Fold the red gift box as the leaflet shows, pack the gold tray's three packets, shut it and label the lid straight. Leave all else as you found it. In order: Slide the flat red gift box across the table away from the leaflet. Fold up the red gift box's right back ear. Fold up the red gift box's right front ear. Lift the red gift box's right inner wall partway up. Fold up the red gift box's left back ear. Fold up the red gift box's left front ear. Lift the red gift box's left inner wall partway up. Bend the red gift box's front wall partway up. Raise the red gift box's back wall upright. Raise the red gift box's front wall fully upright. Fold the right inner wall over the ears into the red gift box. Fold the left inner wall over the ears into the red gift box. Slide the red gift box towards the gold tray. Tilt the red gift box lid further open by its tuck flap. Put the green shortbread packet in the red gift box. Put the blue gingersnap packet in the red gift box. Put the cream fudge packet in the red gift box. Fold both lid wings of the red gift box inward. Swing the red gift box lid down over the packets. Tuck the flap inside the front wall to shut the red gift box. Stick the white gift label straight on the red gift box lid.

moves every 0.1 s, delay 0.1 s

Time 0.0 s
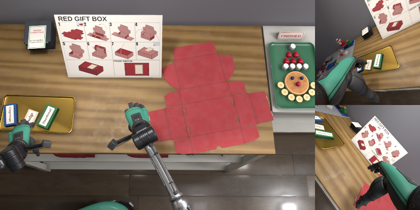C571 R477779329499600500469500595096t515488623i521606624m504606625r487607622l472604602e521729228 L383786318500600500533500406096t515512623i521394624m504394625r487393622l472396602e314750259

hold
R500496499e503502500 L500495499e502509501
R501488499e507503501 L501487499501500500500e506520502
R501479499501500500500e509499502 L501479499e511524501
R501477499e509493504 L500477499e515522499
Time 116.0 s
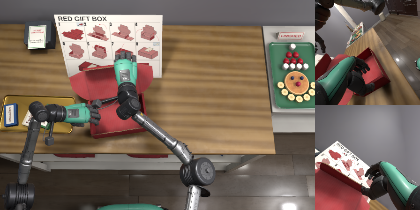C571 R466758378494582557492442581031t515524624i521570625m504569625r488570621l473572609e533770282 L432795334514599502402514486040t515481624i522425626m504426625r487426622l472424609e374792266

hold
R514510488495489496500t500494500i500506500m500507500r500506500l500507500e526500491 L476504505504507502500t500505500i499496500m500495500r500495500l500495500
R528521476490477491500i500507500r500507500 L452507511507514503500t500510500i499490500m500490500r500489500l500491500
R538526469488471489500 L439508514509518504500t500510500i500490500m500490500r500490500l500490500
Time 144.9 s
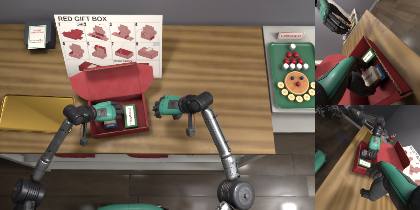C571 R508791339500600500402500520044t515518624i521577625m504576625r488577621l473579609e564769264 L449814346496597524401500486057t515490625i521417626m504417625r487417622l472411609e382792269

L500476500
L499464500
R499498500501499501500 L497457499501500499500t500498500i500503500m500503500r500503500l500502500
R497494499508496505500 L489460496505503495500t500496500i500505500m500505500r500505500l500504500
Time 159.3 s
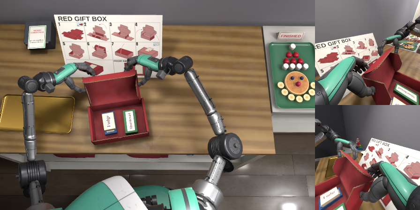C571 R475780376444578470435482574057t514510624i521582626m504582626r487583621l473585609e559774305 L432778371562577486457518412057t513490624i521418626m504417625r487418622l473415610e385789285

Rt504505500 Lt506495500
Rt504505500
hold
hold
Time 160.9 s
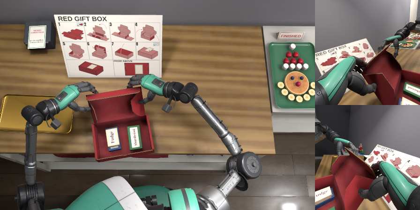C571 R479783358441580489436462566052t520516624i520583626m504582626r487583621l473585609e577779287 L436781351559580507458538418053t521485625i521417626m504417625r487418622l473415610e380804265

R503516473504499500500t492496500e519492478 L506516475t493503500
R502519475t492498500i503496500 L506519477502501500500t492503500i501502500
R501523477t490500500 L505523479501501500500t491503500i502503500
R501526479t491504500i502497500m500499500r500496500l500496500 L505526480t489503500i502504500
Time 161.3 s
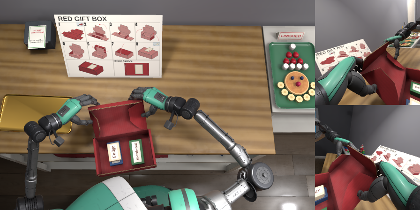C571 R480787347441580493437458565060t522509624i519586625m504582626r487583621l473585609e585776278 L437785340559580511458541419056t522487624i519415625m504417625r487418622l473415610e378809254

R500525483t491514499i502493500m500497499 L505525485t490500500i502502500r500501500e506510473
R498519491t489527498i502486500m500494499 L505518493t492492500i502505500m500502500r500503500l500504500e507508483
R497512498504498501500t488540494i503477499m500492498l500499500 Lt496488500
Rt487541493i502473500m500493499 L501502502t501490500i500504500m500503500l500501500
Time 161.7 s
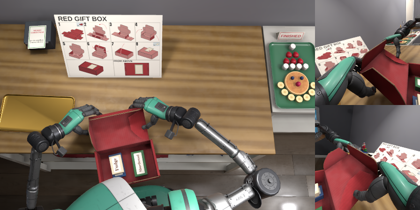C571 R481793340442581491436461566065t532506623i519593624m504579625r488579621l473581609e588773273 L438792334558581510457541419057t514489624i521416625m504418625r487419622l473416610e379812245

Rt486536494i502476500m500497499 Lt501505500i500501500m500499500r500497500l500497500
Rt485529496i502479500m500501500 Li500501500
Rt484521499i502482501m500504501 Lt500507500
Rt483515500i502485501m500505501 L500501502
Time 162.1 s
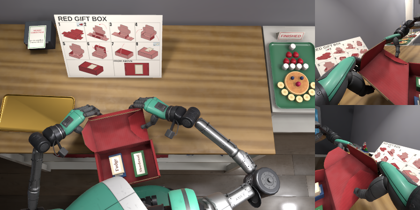C571 R481793340442581489435462566058t534511623i518594624m504573624r488579621l473581609e588773274 L439793334559580511457542420053t515486624i521418625m504419625r487418622l473416610e380813244

Rt482511501i502487502m500504501
Rt482508501i502488502m500503501 L499501502
Rt482508501i503488502
Rt482512500i502486501
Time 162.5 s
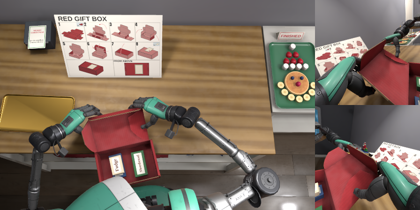C571 R481793340442581490435462565062t534510623i518595624m504578625r488579621l473581609e587773274 L439793334559580511457542420055t515488624i521418625m504418625r487417622l473415610e380813244

Rt483518499i502482501m500498499
Rt484526497i502478500m500496499 L499500501t500497500i500502500m500502500r500502500
L488501499t500494500i500505500m500505500r500505500l500503500
Rt484524498i502480501 L475502498i500505500m500505500
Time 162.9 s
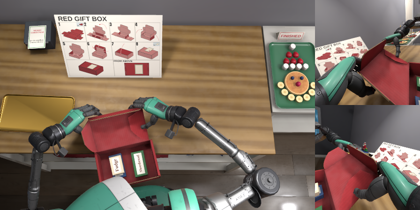C571 R481793340442581490435462565060t534510623i518594624m504576624r488579621l473581609e587773274 L438793334559580511457542420053t515487624i521419625m504419625r487418622l473415610e380813244

Rt483520499i502482501m500501500 L466503497t500499500i500501500m500501500r500505500l500504500
Rt483517499i502484501m500502500 L465504496t500491499i500505500m500502500l500504500
Rt483514500i502485501 L468503491498503502500t500499500i500502500l500499500
Rt483513500m500502500 L472501485495505504500t500494500i500504500m500503500l500502500
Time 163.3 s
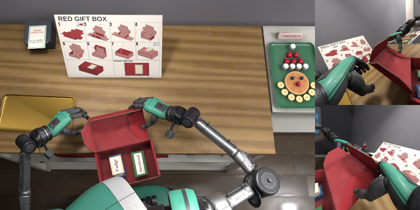C571 R481793340442581490435462565060t534510623i518594624m504577624r488579621l473581609e587773274 L425794333559580511457542420041t515480624i521425625m504423625r487424622l473421610e376812240

Ri502486501 L479498473491510507500t500502500i500499500m500501500
L486497463487514510500t500502500i500499500
Rt483514500i502485501 L491497457485517512500e478481502
Rt483516500i502484501m500499500 L494497455485518512500
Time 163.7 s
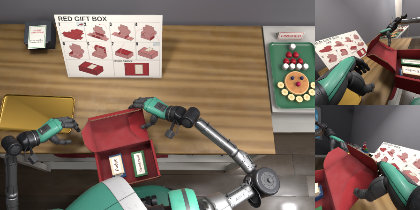C571 R481793340442581490435462565061t534510623i518594624m504578624r488579621l473581609e587773274 L416794320550586492441526423041t515481624i521425625m504425625r487424622l473422610e368806237

L503499455491520508500
L513502455497521503500
L521504456501522500500
L525504457503523499500
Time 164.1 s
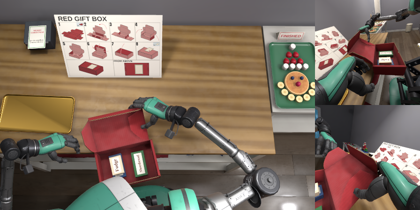C571 R481793340442581490435462565061t534510623i518594624m504577624r488579621l473581609e587773274 L418794300536589472421514441042t515481624i521425625m504425625r487424622l473422610e363802235

L528504463503520499500
L530505470502517499500
L533505482500511498500e510509505
Rt483514500i503485501 L534505492499507497500
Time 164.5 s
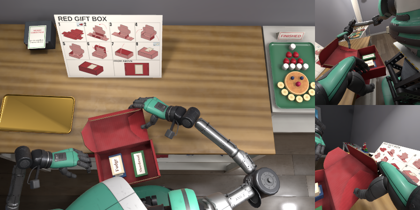C571 R481793340442581490435462565061t534510623i518594624m504577624r488579621l473581609e587773274 L428796286529590467408516464042t515481624i521425625m504425625r487424622l473422610e365804232

L535504497499504497500
L533504498500503498500
L522502499500502499500
L509501500
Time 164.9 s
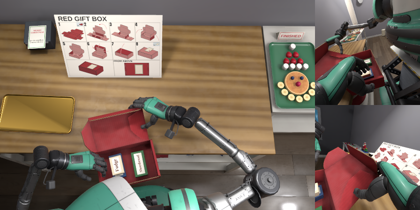C571 R481793340442581490435462565061t534510623i519594624m504577624r488579621l473581609e587773274 L442798284529589465407518470042t515481624i521425625m504425625r487424622l473422610e369807237

L501500501
hold
L500501501t500498500i500502500m500502500r500502500
L500508501501500500500t500496500i500505500m500505500r500505500l500503500
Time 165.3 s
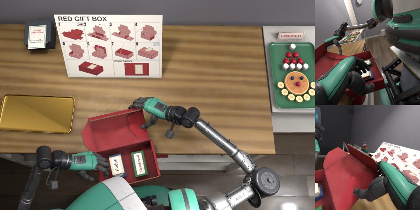C571 R481793340442581490435462565061t534510623i519594624m504577624r488579621l473581609e588773274 L443798284529589464406519470042t515481624i521425625m504425625r487424622l473422610e370808238

L501517500502501500500t500496500i500505500m500505500r500505500
L501522500502501500500t500496500i500504500m500504500r500504500
L501523500502501500500t500493499i500504499m500502499l500504500
L501523500503501500500t500500501i500501500m500501500l500500499
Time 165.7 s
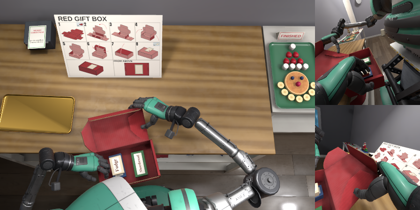C571 R481793340442581490435462566061t534510623i519594624m504577624r488579621l473581609e588773274 L443805284529590466406519471032t515477624i521430625m504430625r487430622l473425610e370808234

L501522500t500496500i500503500m500502500l500502500
L501515500t501488497i500507499m500504499
Lt500501500i500499500m500499500l500502500
L500500501501500500500
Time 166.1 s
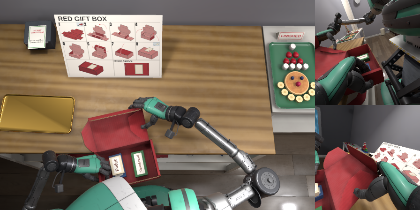C571 R481793340442581490435461565061t534510623i519594624m504577624r488579621l473581609e588773274 L444812283529590468406520472019t516469623i521436625m504433624r487430622l473427610e371809228

Lt499505501i500500501m500501501r500502500l500501500
L500500501m500504500r500505500l500505500
Li500505500m500505500r500505500
Li500506500m500505500r500505500l500505500
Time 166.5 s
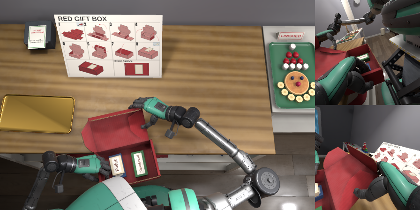C571 R481793340442581490435462565061t534510623i519594624m504577624r488579621l473581609e588773274 L444812283529591469406520473025t515474624i521435626m504434625r487433622l473431609e371809228

Li500506500m500505500r500505500l500505500
Li500506500m500505500r500505500l500505500
Li500506500m500505500r500505500l500505500
Li500506500m500505500r500505500l500505500
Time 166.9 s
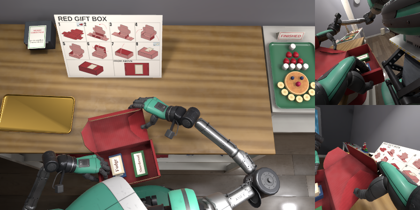C571 R481793340442581490435462565061t534510623i519594624m504577624r488579621l473581609e588773274 L444812283529591469406520472018t515474624i521442626m504440625r487440622l473437609e371809228

Lt500501500i500506500m500505500r500505500l500505500
Li500505499m500505500r500506500l500505500
Li500502499m500505500r500506500l500505500
Lt501494499i499504498m500500499r500507500l500507500
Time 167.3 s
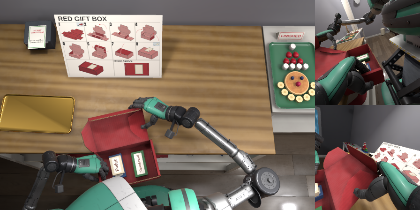C571 R481793340442581490435461565061t534510623i519594624m504577624r488579621l473581609e587773274 L444812283529591469406520472013t515475624i521447626m504446626r487446622l472444609e371809228

Lt502483496i499510497m500502498r501503499
Lt503471490i499516493m500505496r501506498l501502499
Lt504464484i498520490m501508496r501507497l502504499
Lr501506497
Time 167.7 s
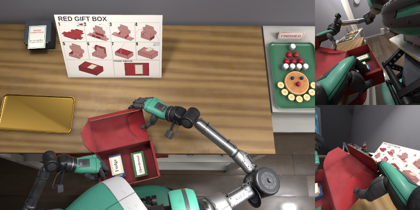C571 R481793340442581490435461566061t534510623i519594624m504577624r488579621l473581609e588773274 L444812284529591469406520473005t516469623i526451625m504449623r487450622l473448609e371809228

Lt503464484i493521490m501507497r501506497l500503499
Li496522489m500508497r502507497l501504498
hold
hold
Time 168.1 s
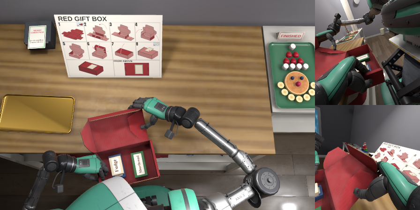C571 R481793340442581490435461566061t534510623i519594624m504577624r488579621l473581609e587773274 L444812283529591469406520473004t516469624i521450625m505450624r487450622l472448610e371809228

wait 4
R499507503 L499500502
R499504505 L499499504
R498503509 L498499508
R497502514 L497499513
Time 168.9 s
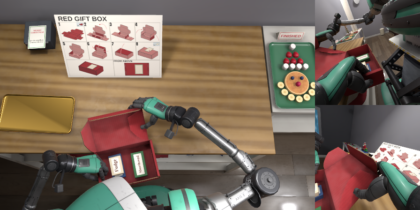C571 R481793340442581490435461566061t534510623i519594624m504577624r488579621l473581609e587774274 L444812284528591468406520473004t516469624i521450625m504450624r488450622l472448609e371809229

R496503522 L495499520e504503515
R495504528 L494499526e505502520
R494504531 L493500529t504464483r501506497l503503499e504501522
R494504531m500501500 L493500529e503499522
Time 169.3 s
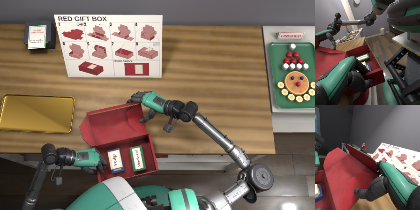C571 R479792347441580491435460565060t533510624i519593624m504577624r488579621l473581609e583778279 L442811291528590468406520473004t516469624i521450625m504450624r488450622l472448609e372810235

R494505531t484513500 L493500528e503499521
R495505531t484512500i501487501 L493500528e504498521
R495505531 L493500528
R495504531t484513500 L493500529
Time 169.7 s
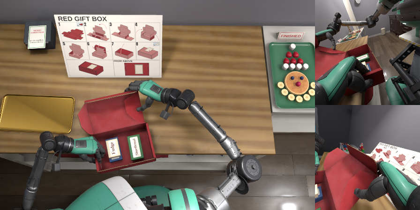C571 R476792359441580491435460565060t532510624i519593624m504578624r488579621l473581609e575782287 L440811302529590468406520473004t516469624i521450625m504450624r487450622l472448610e374809245

R495504531504500500500t484514499i502487501 L493500528
R495505531 L493501528
R495505532 L493501528
R495505532t485513500 L493500529500499501500
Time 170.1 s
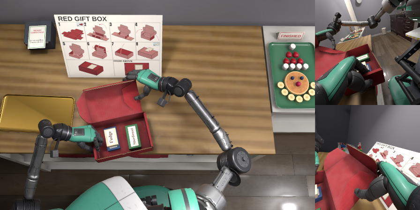C571 R474792370441580491435460565059t532511624i519592624m504578624r488579621l473581609e567784294 L437811314529590468406521473004t515469624i521450625m504450624r487450622l472448610e376808254

R495505532504500501500 L492501529
R495505532t484510500i501489501 L492501528
R495504531 L493501528
R496504529 L493500526
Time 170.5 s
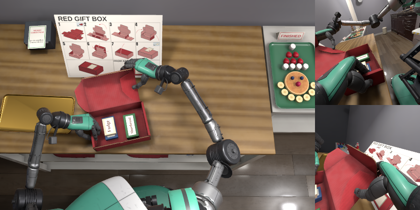C571 R471792381441580491435460565059t532511624i520591625m504578624r488579621l473581609e558783301 L435811325528590468406520473004t515469624i521450625m504450624r487450622l472448610e378804263

R498505520t485511500 L495500517
L498501507
R502505503
hold
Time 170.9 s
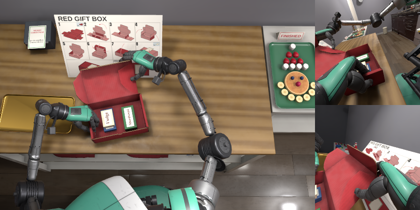C571 R469792389441580491435460565058t532512624i519591625m504578624r488579621l473581609e551781306 L433811332528590468406520474004t515469624i521450625m504450624r487450622l472448610e380802268

R502505503502500501500 Lt504465484m501508495l501503499
R500501502493502503500t485509500e499497502 Lt504466485
R498496501484503505500 Lt504467486i498521490m500507496r501506497
R498491500479504507500t487508500
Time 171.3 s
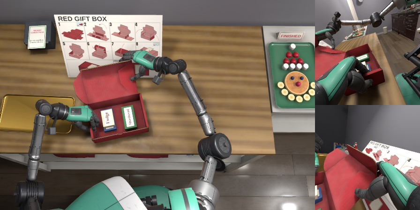C571 R469792388440579488436462567058t529512624i520590625m504578624r488579621l473581609e551781306 L433811332528590468406520473004t515469624i521450625m505450624r487450622l472448610e380802268

R498490499477504507500t492510499i501492500 Lt504468486l502504499
R500491497476505505500t497518497i500489500m500497500 L499500499i498520490r501505498
R501493495476506504500t500528493i500485498m500494499
R503496494477507502500t502524493i499486498 L500501499l501502499
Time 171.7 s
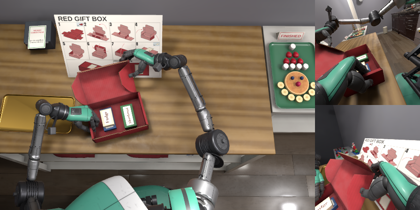C571 R468787387433566468443481580043t516521624i521580625m504578624r488579621l473581609e549778308 L433811333528591468406520473004t516469624i521451625m504450624r487451622l472450610e379802268

R504498494477507502500t503524492i499480496m501488498r500497500l500497500
R504499493478507501500t501515495i500482496m501488499r500491500l500491500 L500501500
R503499493480507500500t500510497i500483495m500490499r500488500l500488500
R503499494482507499500t500509497i500484495m500493499r500488500l500489500
